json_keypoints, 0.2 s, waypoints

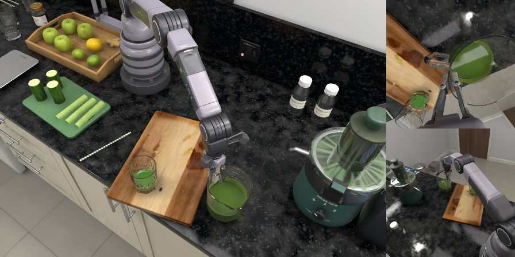R 319 523 133, 0 3 -100, 24 97 2, 4. Camera 733 737 883, -53 -36 -76, -56 83 0
{"arm": {"points": [319.9, 520.2, 253.4, 316.5, 511.9, 133.2, 322.2, 534.8, 133.7]}}

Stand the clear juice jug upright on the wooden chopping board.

{"arm": {"points": [306.5, 487.9, 270.4, 298.5, 480.6, 150.4, 305.9, 499.2, 150.5]}}
